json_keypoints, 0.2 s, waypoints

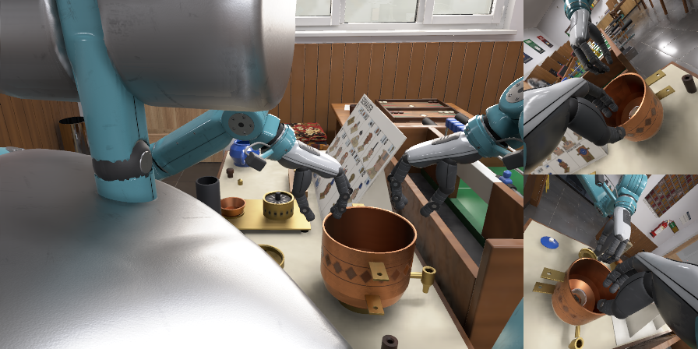R 623 2 217, -3 14 -99, -20 97 14, 23, tips 15 28 124, 24 66 125, 6 66 125. L 546 128 186, 11 -8 -99, -78 62 -13, 30, tips 15 -24 124, 24 -70 125, 6 -70 125. Base. Camera 31 -245 529, 64 66 -40, 71 -70 -1
{"right": {"points": [626.7, -14.8, 335.6, 627.0, -18.9, 213.8, 618.5, 23.0, 220.0], "thumb": [14.9, 28.1, 123.9], "index": [23.6, 66.4, 125.2], "middle": [6.0, 66.2, 124.8]}, "left": {"points": [532.8, 138.1, 304.7, 526.1, 143.8, 182.4, 565.0, 112.9, 189.1], "thumb": [15.1, -24.3, 124.1], "index": [23.5, -69.5, 125.2], "middle": [6.0, -69.5, 125.0]}, "base": [0.0, 0.0, 0.000]}

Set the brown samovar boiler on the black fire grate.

{"right": {"points": [625.7, -14.0, 336.1, 626.2, -18.1, 214.3, 617.8, 23.6, 220.5], "thumb": [15.0, 27.8, 124.0], "index": [23.6, 66.5, 125.2]}, "left": {"points": [532.0, 138.9, 305.0, 525.3, 144.7, 182.7, 564.5, 113.5, 189.5], "thumb": [15.2, -23.5, 124.3], "index": [23.5, -69.8, 125.4], "middle": [5.9, -69.7, 125.1]}, "base": [1.2, -1.6, 0.002]}
